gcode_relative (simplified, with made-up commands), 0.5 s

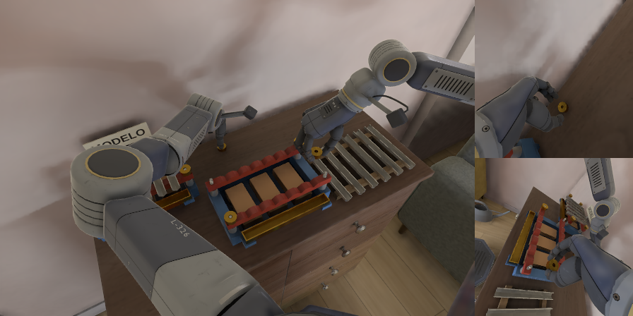R 404 -127 1059, 0 0 -100, 37 93 0, 18, tips 16 29 124, 24 61 125, 6 64 125, -10 43 56, -22 42 51. L 655 -3 962, 0 0 -100, -88 48 0, 36, tips 16 -21 124, 24 -72 125, 6 -72 125, -10 -40 66, -22 -39 60. Base. Camera 115 224 1588, 56 -28 -78, -53 -85 -7

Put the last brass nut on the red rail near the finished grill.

T1 G91 G1 X-33.3 Y-2.8 Z-13.2 A0.0 B-0.1 C4.7 S3.6
T1 M100 (thumb) -2.8 -5.5 2.8
T1 M100 (index) 0.3 2.4 0.9
T1 M100 (middle) 0.1 1.7 0.7
T2 G91 G1 X7.6 Y-3.3 Z-20.6 A-0.4 B-0.3 C7.1 S36.1
